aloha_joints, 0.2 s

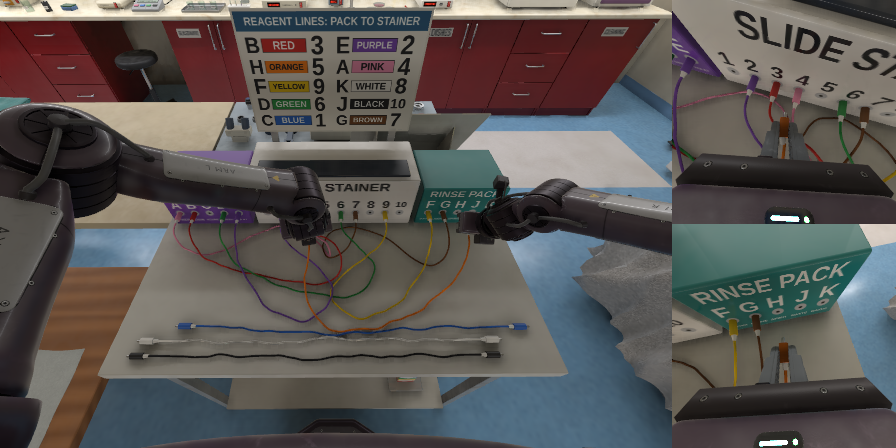R joints 96 60 -124 96 -34 -23 -54, 601 -346 83, 57 -7 -82, -12 -99 0, 12. L joints 96 14 -123 88 -55 -28 -4, 599 75 84, 57 10 -82, 20 -98 1, 12. Torso joints 817. Base. Head 0 50. Camera 134 -3 663, 64 0 -77, 0 -100 0
[1.679, 0.240, -2.155, 1.539, -0.957, -0.492, -0.077, 0.11, 1.668, 1.047, -2.159, 1.673, -0.586, -0.398, -0.934, 0.11, 0.817, 0.000, 0.000, 0.000, -0.001, 0.874]

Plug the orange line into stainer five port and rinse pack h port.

[1.664, 0.169, -2.167, 1.448, -0.850, -0.437, -0.229, 0.00, 1.618, 1.022, -2.124, 1.574, -0.535, -0.305, -1.058, 0.00, 0.815, 0.000, 0.000, 0.000, 0.001, 0.873]
